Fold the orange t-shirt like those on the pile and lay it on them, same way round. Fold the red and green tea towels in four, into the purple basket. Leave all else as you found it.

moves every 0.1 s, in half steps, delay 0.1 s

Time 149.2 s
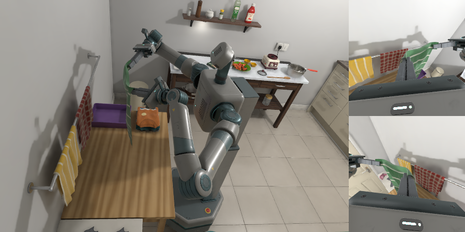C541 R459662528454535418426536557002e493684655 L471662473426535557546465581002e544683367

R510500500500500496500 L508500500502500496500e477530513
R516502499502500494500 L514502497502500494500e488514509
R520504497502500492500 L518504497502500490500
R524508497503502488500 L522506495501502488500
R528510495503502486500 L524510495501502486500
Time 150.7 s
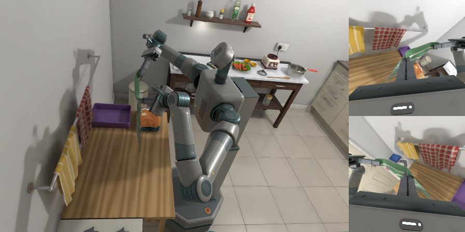C541 R476674525469556423446556563002e489679650 L485674470446556563531444577002e545688366

R538540494505502472500 L532538491505504472500
R538542494505502472500 L532542489505502472500
R538546494505502472500 L532548489503502472500
R538552492505502472500 L530552489503502472500
R536556492505502472500 L530554489503504472500
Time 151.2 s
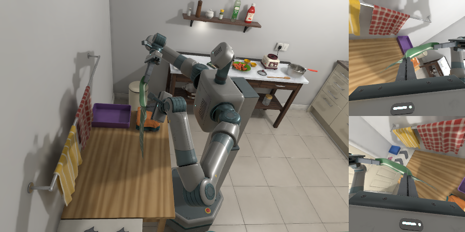C541 R483683524480564426460564566002e487680648 L491683468459564566520436574002e549691364

R532556495503502472500 L528556491503502472500
R526556497503502474500 L524556493503502472500
R520556499503504474500 L520556495503502472500
R506556498503502480500 L504556496503502480500
R488556499 L486556497
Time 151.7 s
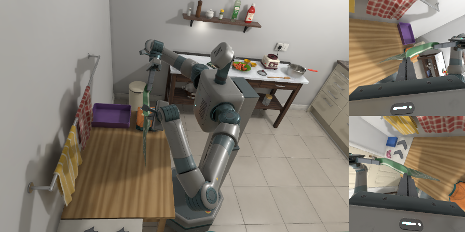C541 R489696523492568428475569568002e487685648 L496696466475569568508431572002e552697363

R468554495 L466554496500500496500
R452554496e504536502 L454554494
R446552494e504530504 L448552494
R446552496e504532502 L448552492
R450550496 L450550492
